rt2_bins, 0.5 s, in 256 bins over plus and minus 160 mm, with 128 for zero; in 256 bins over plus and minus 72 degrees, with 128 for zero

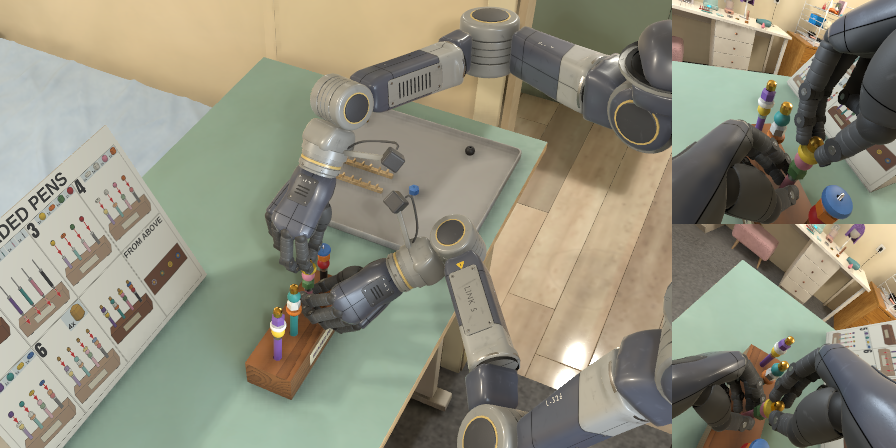R 543 -85 156, 0 0 -100, 44 90 0, 7, tips 14 36 125, 24 57 126, 7 59 126, -10 40 65, -21 39 58. L 538 -81 86, 74 -36 -57, -43 -90 0, 6, tips 15 -37 124, 22 -58 125, 4 -59 126, -12 -53 122, -27 -54 109. Base. Camera 393 808 1111, 9 -71 -70, -99 -12 0

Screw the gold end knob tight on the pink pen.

0 128 129 128 128 128 49 255 128 128 128 128 127 128 128 128 128 128 129 127 127 129 127 128 128 128 128 128 128 255 128 128 128 128 128 128 128 128 128 128 128 128 128 128 128 128 128 128
